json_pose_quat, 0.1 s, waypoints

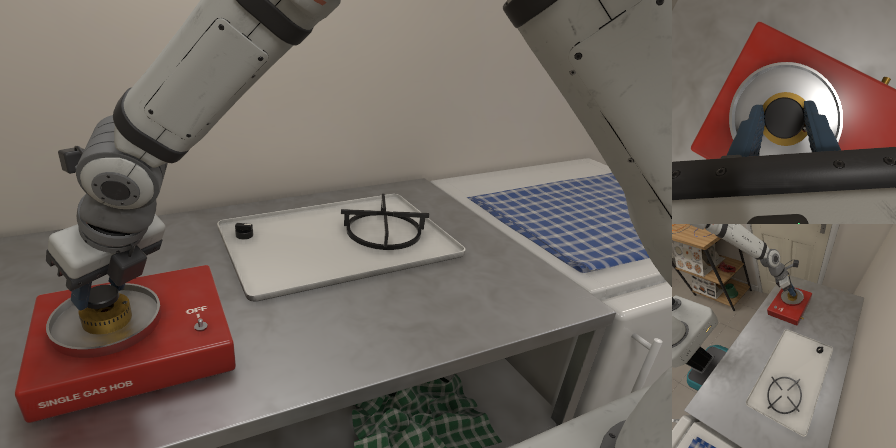R 521 471 104, 43 25 -87, 50 -87 0, 39. Camera -44 416 464, 80 -38 -47, -41 -91 3
{"arm": {"position": [0.521, 0.471, 0.104], "rotation": [0.070, -0.933, -0.250, -0.250], "gripper": 0.039}}

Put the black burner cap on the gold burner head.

{"arm": {"position": [0.520, 0.470, 0.100], "rotation": [0.068, -0.932, -0.249, -0.253], "gripper": 0.029}}
